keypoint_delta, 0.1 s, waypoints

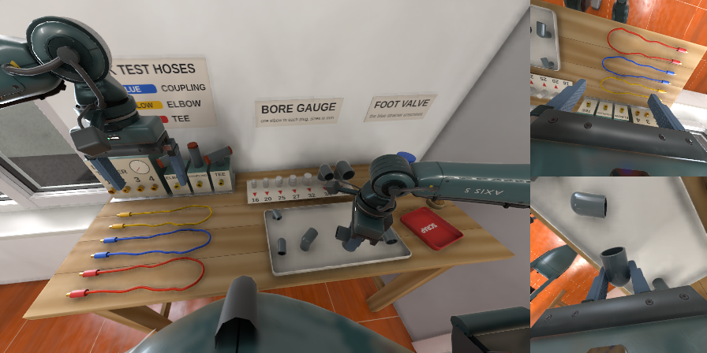R 220 413 235, -1 100 0, 38 1 92, 35. L -225 234 256, 0 100 0, -99 0 -11, 110. Base. Camera 482, 0 66 75, 100 0 0

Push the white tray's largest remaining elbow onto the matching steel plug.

R483473570532501510470501490 L501500500 B500500500
